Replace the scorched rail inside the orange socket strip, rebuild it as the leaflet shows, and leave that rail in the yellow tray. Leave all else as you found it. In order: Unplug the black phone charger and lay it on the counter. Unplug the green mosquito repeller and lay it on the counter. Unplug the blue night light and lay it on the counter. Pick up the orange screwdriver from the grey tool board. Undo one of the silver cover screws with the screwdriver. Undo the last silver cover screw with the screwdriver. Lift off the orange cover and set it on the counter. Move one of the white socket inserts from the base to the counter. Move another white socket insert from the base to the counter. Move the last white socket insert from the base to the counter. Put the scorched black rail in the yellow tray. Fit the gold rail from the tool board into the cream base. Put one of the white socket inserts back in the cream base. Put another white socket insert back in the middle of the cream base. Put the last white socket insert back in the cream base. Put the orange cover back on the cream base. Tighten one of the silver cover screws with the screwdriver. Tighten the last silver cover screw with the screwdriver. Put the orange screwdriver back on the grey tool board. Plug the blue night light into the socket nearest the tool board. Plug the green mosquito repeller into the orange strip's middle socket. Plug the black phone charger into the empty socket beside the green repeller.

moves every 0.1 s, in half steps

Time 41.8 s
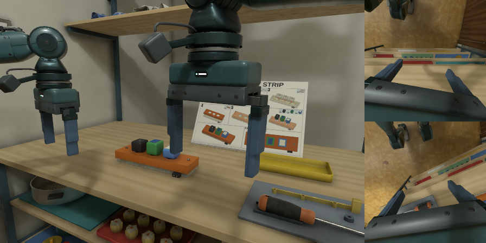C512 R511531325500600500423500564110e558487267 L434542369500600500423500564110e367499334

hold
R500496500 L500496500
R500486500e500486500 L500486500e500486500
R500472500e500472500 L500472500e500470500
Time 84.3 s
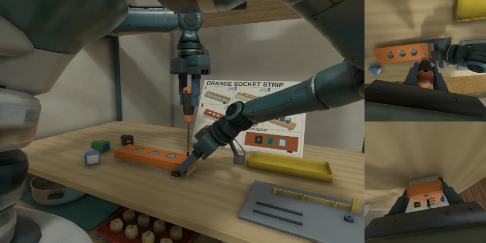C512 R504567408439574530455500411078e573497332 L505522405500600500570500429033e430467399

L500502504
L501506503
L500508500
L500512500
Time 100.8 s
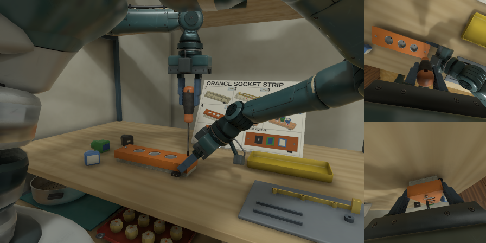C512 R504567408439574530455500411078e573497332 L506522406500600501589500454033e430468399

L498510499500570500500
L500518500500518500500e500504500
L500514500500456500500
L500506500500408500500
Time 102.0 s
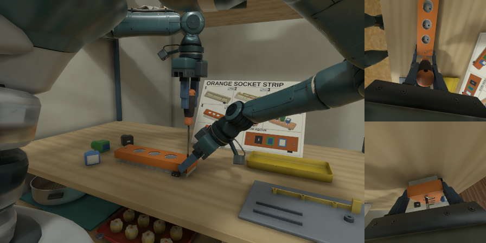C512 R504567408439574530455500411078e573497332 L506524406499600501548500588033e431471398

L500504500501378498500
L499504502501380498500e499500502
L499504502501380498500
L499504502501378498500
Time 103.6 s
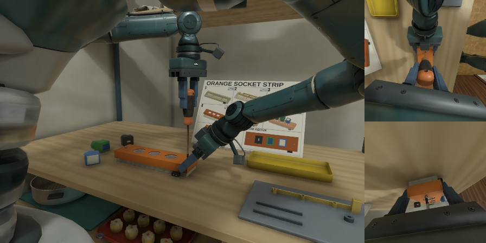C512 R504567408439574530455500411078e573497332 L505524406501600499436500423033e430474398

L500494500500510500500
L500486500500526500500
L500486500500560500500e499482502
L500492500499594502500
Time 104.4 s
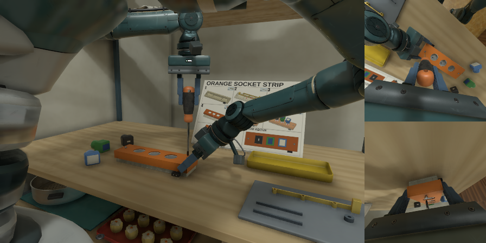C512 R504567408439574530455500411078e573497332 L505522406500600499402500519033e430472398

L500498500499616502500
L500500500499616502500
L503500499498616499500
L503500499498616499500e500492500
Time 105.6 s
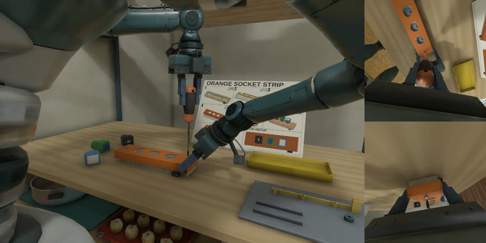C512 R504567408439574530455500411078e573497332 L506522406500600501593500537033e431469398

L500498500500618500500e499494502
L498500499500618500500
L498500499500618500500
L499500497500608500500
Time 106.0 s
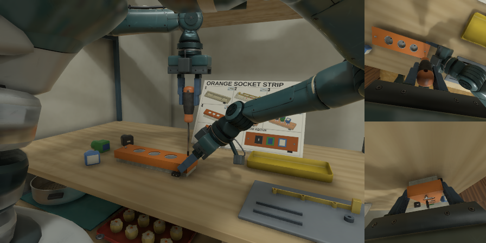C512 R504567408439574530455500411078e573497332 L506522406501600501588500453033e430469399

L498508499500570500500
L500518500500518500500
L500514500500456500500e504500500
L503506499500408500500e505498498
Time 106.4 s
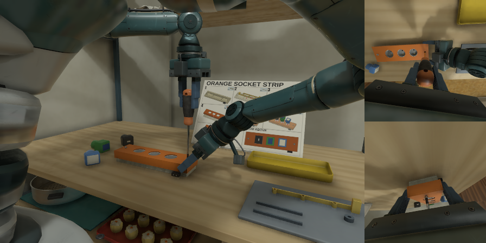C512 R504567408439574530455500411078e573497332 L505524406501600501579500439033e430469399

L502504501500386500500
L502504501498378499500
L500504500499380497500e502502501
L500504500501380498500
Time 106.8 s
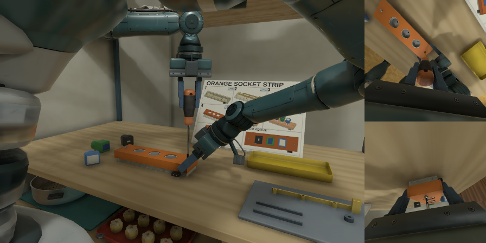C512 R504567408439574530455500411078e573497332 L506524406500600501598500520033e430470398

L502504501500380500500
L502504501500378500500
L500504500501380498500e500506500
L500504500501380498500
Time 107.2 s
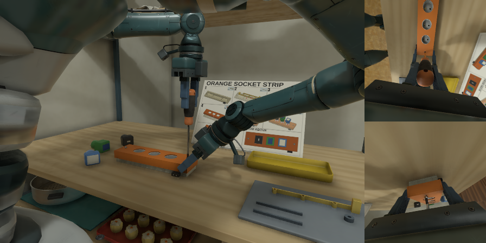C512 R504567408439574530455500411078e573497332 L506524406499600501548500588033e431471398

L499504502501378498500
L499504502501380498500e497504501
L499504502501380498500
L500504500500380500500
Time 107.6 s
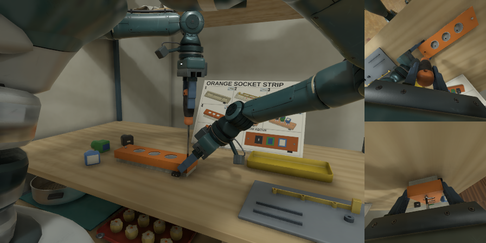C512 R504567408439574530455500411078e573497332 L505524406499600500463500593033e431471398

L500504500500380500500e496504500
L500504500501380498500
L498504499501378498500
L500504500500378500500
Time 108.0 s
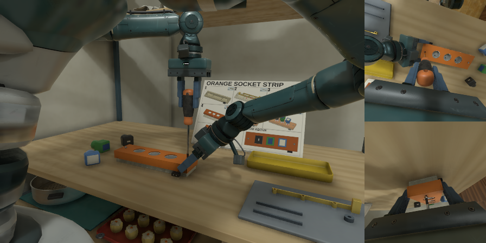C512 R504567408439574530455500411078e573497332 L505524406500600499405500532033e430473398

L500504500500378500500e496508500
L500504500500380500500
L498504499500380500500
L498504499500388500500e497506501
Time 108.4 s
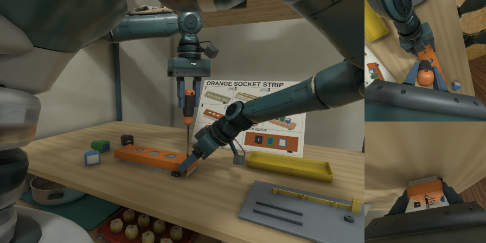C512 R504567408439574530455500411078e573497332 L505524406501600499415500448033e430474398

L498504499500428500500
L500504500500470500500
hold
hold
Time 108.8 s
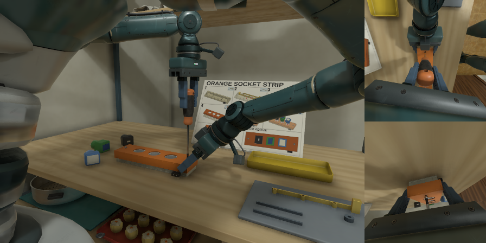C512 R504567408439574530455500411078e573497332 L505524406501600499436500423033e430474398

L500494500500510500500
L500486500500526500500
L500486500500562500500
L500492500500596500500
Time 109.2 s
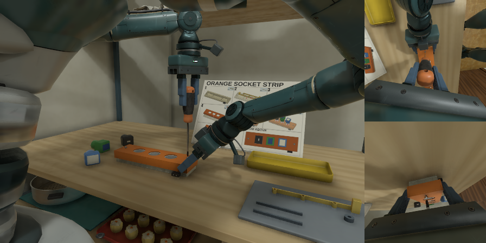C512 R504567408439574530455500411078e573497332 L505522406501600499420500439033e430473398

L500498500500612500500
L502500501500616500500e504490500
L502500501499618502500
L502498501499616502500
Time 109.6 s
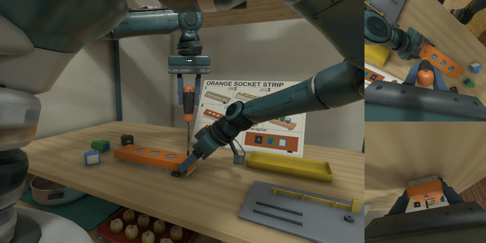C512 R504567408439574530455500411078e573497332 L505522406500600499402500519033e431472398

L500498500500618500500
L500500500500616500500e502488501
L500500500500616500500
L502498501500618500500
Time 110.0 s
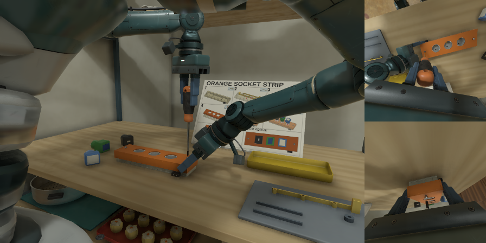C512 R504567408439574530455500411078e573497332 L505522406499600500450500587033e431470398

L502498501498618499500
L501500498499618502500
L501500498499618502500e503492499
L501500498500616500500
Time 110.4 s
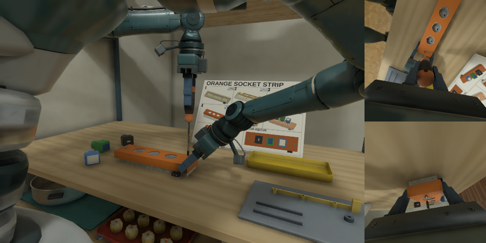C512 R504567408439574530455500411078e573497332 L506522406499600500534500594033e431470398

L500500500500616500500
L500500500500616500500
L501500498500616500500e499494502
L499500497500616500500
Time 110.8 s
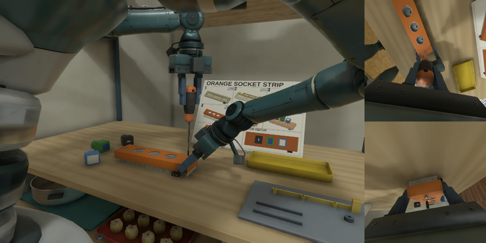C512 R504567408439574530455500411078e573497332 L506522406500600501593500537033e431469398

L498500499500618500500
L500498500498618499500
L500498500500618500500e499494502
L498500499500608500500
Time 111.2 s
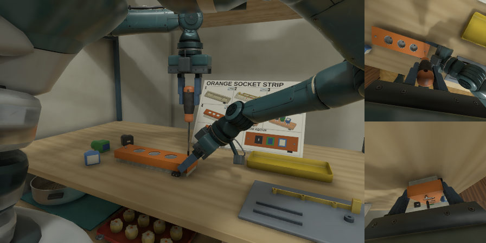C512 R504567408439574530455500411078e573497332 L506522406501600501588500453033e430469399

L498510499500570500500
L500518500500518500500
L499514502500456500500
L500506500500408500500e503502499
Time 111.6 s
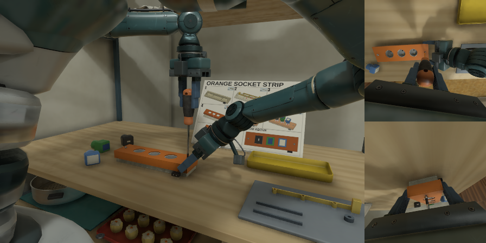C512 R504567408439574530455500411078e573497332 L506524406501600501579500439033e430470399

L500504500500384500500
L503504499500380500500
L502504501498380499500e505504498
L502504501498378499500
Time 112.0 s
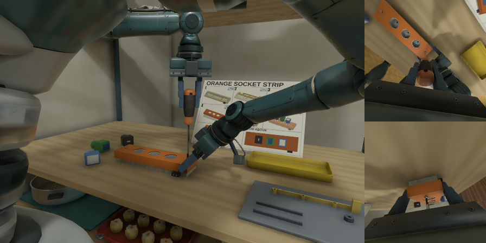C512 R504567408439574530455500411078e573497332 L506524406500600501598500519033e431470398

L500504500501378498500
L501504498501378498500e500504500
L500504500501378498500
L502504501500380500500
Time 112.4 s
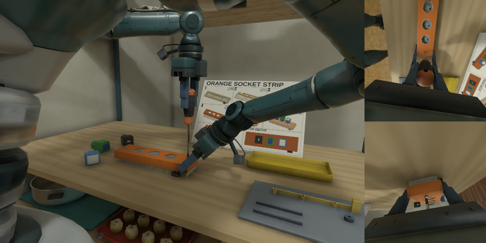C512 R504567408439574530455500411078e573497332 L506524406499600501548500588033e431471398

L502504501500380500500
L499504502501380498500e497504501
L497504501501380498500
L499504502501378498500
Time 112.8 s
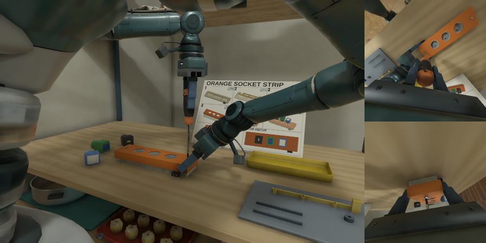C512 R504567408439574530455500411078e573497332 L505524406499600500464500593033e431472398

L500504500501378498500e499504502
L500504500501378498500
L498504499501380498500
L498504499500378500500
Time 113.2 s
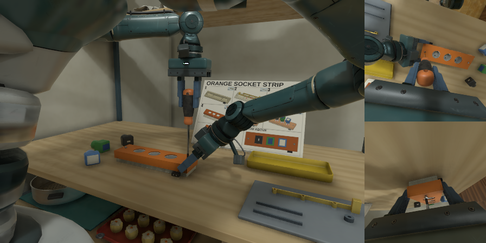C512 R504567408439574530455500411078e573497332 L505524406500600499405500532033e430473398

L500504500500378500500
L500504500500380500500e496508500
L499504497502380501500
L498504499502388501500
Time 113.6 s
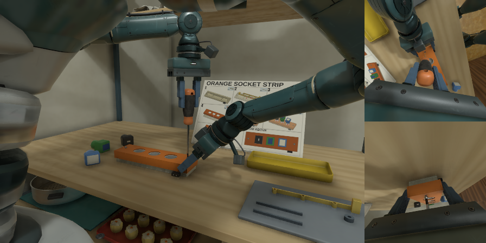C512 R504567408439574530455500411078e573497332 L505524406501600499415500447033e430475398

L500504500500428500500
L500504500500472500500
hold
hold
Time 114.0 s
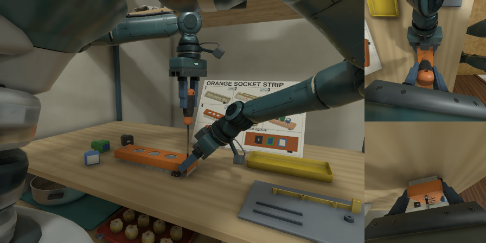C512 R504567408439574530455500411078e573497332 L505524406501600499436500423033e430476398

L500496500500510500500
L499486502500518500500e501484503
L495470502500514500500
L490460504500514500500
